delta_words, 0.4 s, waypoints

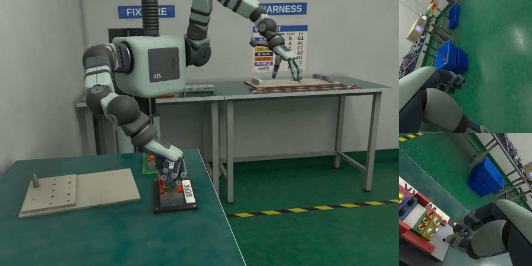R -78 348 805, -1 100 0, 100 1 -5, 4, tips 13 31 104, 20 48 106, 5 48 105, -8 36 47. L 310 180 1356, 0 100 0, -66 0 75, 81, tips 13 10 103, 18 -89 104, 3 -89 105, -11 -90 102. Base. Camera 416, -1 27 96, 100 3 0

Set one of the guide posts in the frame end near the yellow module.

R left 1 up 1 away 1 tipaway 0 close 4t501512496i498493498m501495498r500500500 L right 0 tipaway 0 B500500500
